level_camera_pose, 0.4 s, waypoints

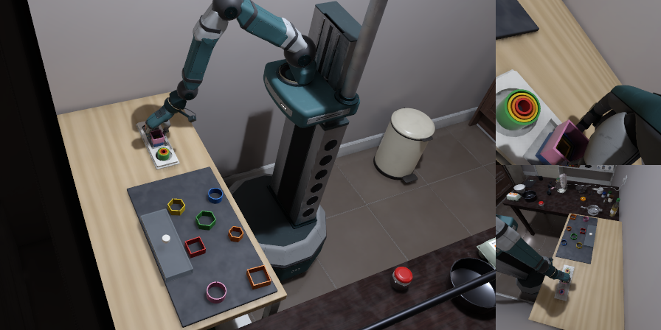R -179 1434 1435, -6 99 15, -90 1 -44, 26, tips 15 17 124, 15 72 126, 7 43 69. Base. Camera 2287, 9 73 67, 99 -12 0
R455858609494599515410501456026t500500500i500500500m500500500 B500500500

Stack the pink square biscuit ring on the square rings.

R455859609494599515410501456011t499505499i501495499m500500501
